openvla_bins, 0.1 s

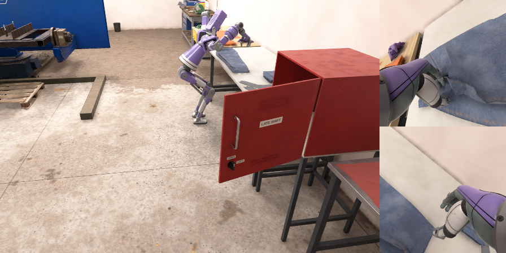R 576 -852 2842, -8 87 48, 97 -4 24, 52, tips 15 13 125, 21 80 125, 4 80 125, -12 81 122. L 416 -1057 3707, -4 88 47, -92 14 -35, 26, tips 15 -27 124, 21 -68 125, 4 -69 125, -13 -66 122. Base. Camera 1742, 0 -87 -50

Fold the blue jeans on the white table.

128 128 128 128 128 128 139 128 128 128 128 128 128 128 128 128 128 128 128 129 128 128 128 128 128 57 128 128 128 128 128 128 128 129 128 128 129 128 128 128 128
